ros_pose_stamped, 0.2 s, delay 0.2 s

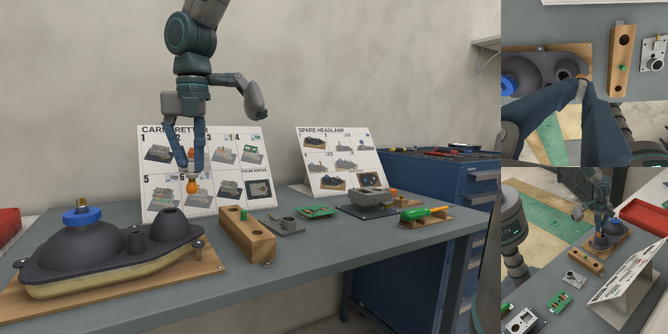R 525 342 191, -1 -1 -100, -22 -98 1, 12. Base. Camera -5 393 285, 93 -31 -18, -31 -95 2
pose: {position: {x: 0.5247, y: 0.3418, z: 0.1907}, orientation: {x: 0.994, y: -0.109, z: -0.003, w: 0.007}}
gripper: {position: 0.0124}
base: {forward: 0.0000, left: 0.0000, turn_left: 0.000}

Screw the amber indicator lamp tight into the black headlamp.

pose: {position: {x: 0.4878, y: 0.3852, z: 0.1778}, orientation: {x: 0.999, y: 0.053, z: 0.001, w: 0.004}}
gripper: {position: 0.0000}
base: {forward: 0.0000, left: 0.0002, turn_left: 0.000}
